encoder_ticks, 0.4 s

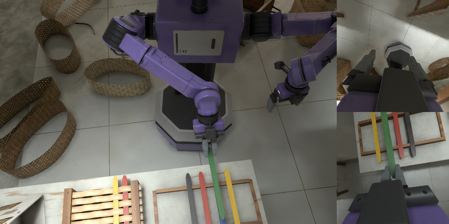R joints 133 6 57 91 -63 -62 88, 577 46 888, 57 10 -81, 17 -99 0, 17. L joints 156 74 45 122 72 122 -161, 388 311 899, 0 0 -100, 30 -95 0, 94. Torso joints 549. Base. Camera 938 -30 1835, -47 -7 -88, -6 100 -5
3561,2119,2701,3079,1328,1345,3047,17,3820,2888,2562,3441,2862,3433,215,94,549,0,0,2048

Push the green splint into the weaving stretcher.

3653,2344,2634,3315,1261,1374,3034,0,3820,2887,2562,3441,2862,3434,215,94,549,0,0,2048
